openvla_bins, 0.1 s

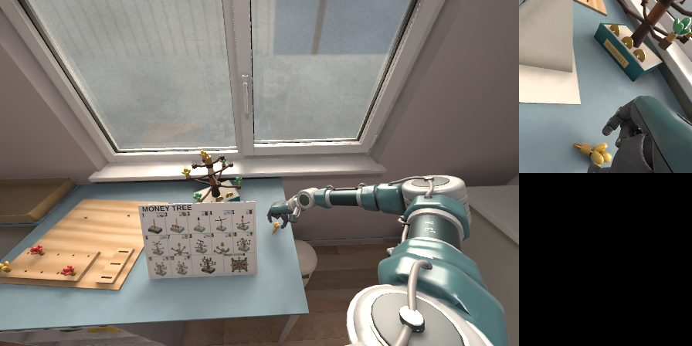R 76 224 769, -5 82 56, -85 -33 41, 26, tips 15 18 125, 15 75 126, 6 44 74, -10 40 66, -22 39 60. Base. Head -30 40. Camera 1616, 0 -76 -64

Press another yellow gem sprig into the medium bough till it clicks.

129 128 128 121 125 131 69 128 128 128 128 128 128 128 128 128 128 128 128 128 128 128 128 128 128 128 128
